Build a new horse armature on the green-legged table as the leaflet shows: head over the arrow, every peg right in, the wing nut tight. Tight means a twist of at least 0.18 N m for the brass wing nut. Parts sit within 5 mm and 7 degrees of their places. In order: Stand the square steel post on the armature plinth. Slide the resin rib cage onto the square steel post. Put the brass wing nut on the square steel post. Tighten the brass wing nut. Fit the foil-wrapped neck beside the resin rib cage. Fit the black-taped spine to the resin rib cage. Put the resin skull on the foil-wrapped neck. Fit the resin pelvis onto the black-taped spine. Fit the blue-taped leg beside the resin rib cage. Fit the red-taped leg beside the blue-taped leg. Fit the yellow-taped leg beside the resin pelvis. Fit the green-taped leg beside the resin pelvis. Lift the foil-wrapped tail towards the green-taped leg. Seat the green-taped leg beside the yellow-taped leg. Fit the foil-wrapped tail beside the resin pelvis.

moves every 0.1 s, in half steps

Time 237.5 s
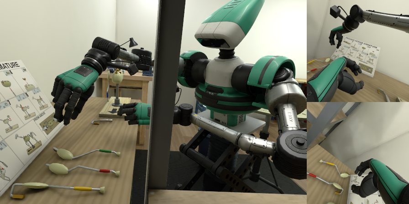C516 R449547366469594488486483402034t515523625i524571625m506571625r490540566l479539559e487514476 L478562424425538555566536566023t515472624i524435626m506435625r490460566l479461560e594559357

R477602502498498491500e496552501 L488506529520532490500
R479594500498498491500 L486508529520532490500
R482582500497498494500 L484508530520530490500
R487562501499498496500 L483510532522530491500
R490540501497498497500 L483510532522530491500
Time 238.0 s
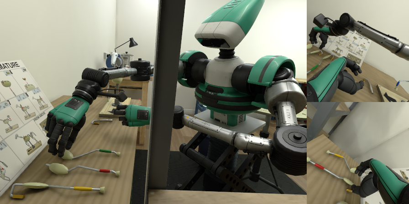C516 R445568366475596487487483402034t515523625i524571625m506571625r490540566l479539559e487526475 L475564432446530579584519550023t515472624i524435626m506435625r490460566l479461560e590555357

R496518501 L484510527520528493500
L487508525516526494500
L489504518512518495500
L494502514507512496500
L498502507504506499500
